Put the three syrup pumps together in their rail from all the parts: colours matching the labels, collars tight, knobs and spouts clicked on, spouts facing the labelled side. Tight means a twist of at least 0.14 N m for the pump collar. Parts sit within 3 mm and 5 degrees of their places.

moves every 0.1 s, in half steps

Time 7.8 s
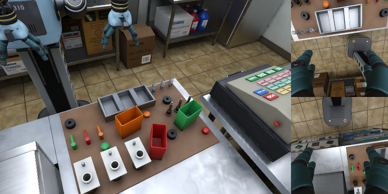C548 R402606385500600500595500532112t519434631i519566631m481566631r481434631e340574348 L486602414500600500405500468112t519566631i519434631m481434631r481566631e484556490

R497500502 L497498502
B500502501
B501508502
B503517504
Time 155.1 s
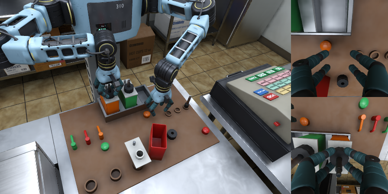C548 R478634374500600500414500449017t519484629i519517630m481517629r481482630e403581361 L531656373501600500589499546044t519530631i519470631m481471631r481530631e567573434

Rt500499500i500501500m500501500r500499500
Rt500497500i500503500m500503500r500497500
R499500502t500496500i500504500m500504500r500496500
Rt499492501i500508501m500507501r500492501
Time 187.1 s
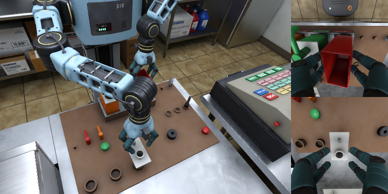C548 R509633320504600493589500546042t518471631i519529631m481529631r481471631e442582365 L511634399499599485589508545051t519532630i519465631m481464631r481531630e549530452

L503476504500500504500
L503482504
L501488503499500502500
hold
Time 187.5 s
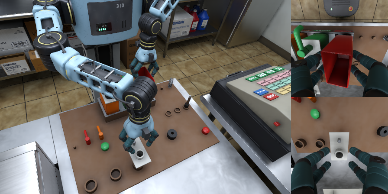C548 R509633320504600493589500546042t518471631i519529631m481529631r481471631e442582365 L512631400497599485589510545051t519532630i519465631m481464631r481531630e552530454

hold
hold
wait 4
L501502503497500505500
L502506505494500508500
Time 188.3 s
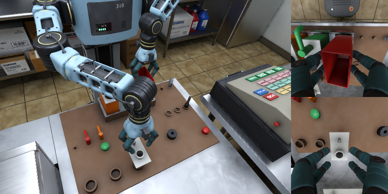C548 R508633320504600493589499546042t518471631i519529631m481529631r481471631e442582365 L512632400495599484589512545051t519532630i519465631m481464631r481531630e552530455

L503508506490500511500
L504508509490500511500
L503506506493500510500
L502504505494500508500i501533491m501534491r501467488
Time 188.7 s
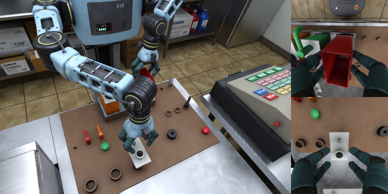C548 R509633320504600493589500546042t518471631i519529631m481529631r481471631e442582365 L513633400490597479588519544051t519532630i519465631m481464631r481531630e555530457

L500502504
hold
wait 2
L499500502
L502502501498498499500
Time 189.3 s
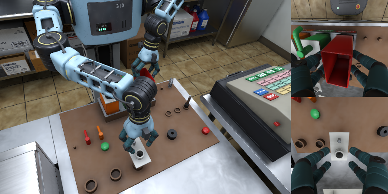C548 R509633320504600493589500546042t518471631i519529631m481529631r481471631e442582365 L513633401488597478588521543051t519532630i519465631m481464631r481531630e556530458

L502504501
L499504502
L499506502
L499508502
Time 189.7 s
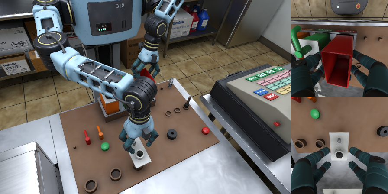C548 R509633320504600493589500546042t518471631i519529631m481529631r481471631e442582365 L513634400488597477587521544051t519532630i519465631m481464631r481531630e555530458

L499510502
L499514502
L498520504
L498526504e475498478
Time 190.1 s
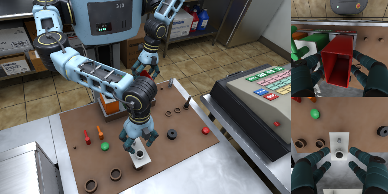C548 R509633320504600493589500546042t518471631i519529631m481529631r481471631e442582365 L513637400488597477587521544051t519532630i519465631m481464631r481531630e554530456

L498530504e465496473
L499530502t499479495i501533491m501534491r501467488e460494473
L499524502i501533492m501534491r501467488e465496475
L499518502i501533492m501534491r501467488e473498482
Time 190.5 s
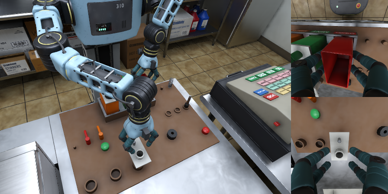C548 R508633320504600493589500546042t518471631i519529631m481529631r481471631e442582365 L513642400488597477587521544051t518532630i519465631m481464631r481531630e547529451

L499512502i501533491m501534490r501467487e484502487
Li501533491m501534491r501467488
L499502502i501533491m501534491r501467488
Li501533491m501534491r501467487
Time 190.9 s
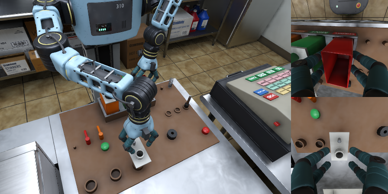C548 R509633320504600493589500546042t518471631i519529631m481529631r481471631e442582365 L513644400488597477587521544051t518532630i519465631m481464631r481531630e544529450

Li501533491m501534491r501467487
Li501533491m501535491r501467487
Li501533491m501535491r501467487
Li501533491m501535490r501467487
R498504504 Lt500489498i501517497m501518497r501482496
R497514505 Lt500499500i500499500m500500499r500499500
R496526507 Lt500502500i500498500m500498500r500502500
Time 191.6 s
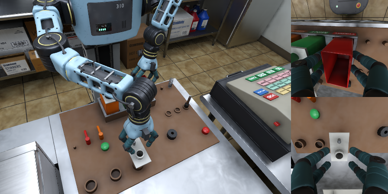C548 R508634320504600493589500546042t518471631i519529631m481529631r481471631e441583365 L513644400488597477587521544053t518533630i519464631m481462631r481531630e544529450

R496538507500502500500 Lt500504500i500496500m500496500r500504500
R495542504 Lt500504500i500497500m500496500r500504500
R496540503 Li500497500m500497500
R498534504t500512500i500488500m500488500r500512500 L498488504t500503500i500499500m500501500r500504500
